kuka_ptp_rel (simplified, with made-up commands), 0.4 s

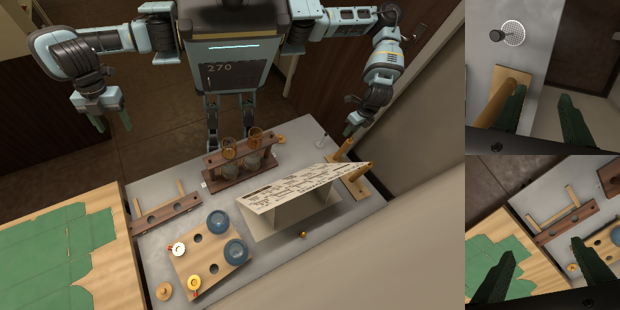R joints 129 80 -83 122 -82 100 -136, 399 -387 1099, 18 0 -98, 1 100 0, 70. L joints 98 97 -98 118 80 -69 43, 317 503 853, 1 0 -100, -34 94 0, 41. Torso joints 440. Base. Camera 837 -76 1604, -51 5 -86, 10 99 0

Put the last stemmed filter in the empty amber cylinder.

R: PTP_REL {A1 -0.02, A2 0.24, A3 0.01, A4 0.02, A5 0.00, A6 -0.05, A7 -0.21}
L: PTP_REL {A1 0.04, A2 0.07, A3 0.05, A4 0.27, A5 -0.11, A6 -0.12, A7 0.22}
SET_base({forward -10.6, left -30.9, turn_left 0.14})
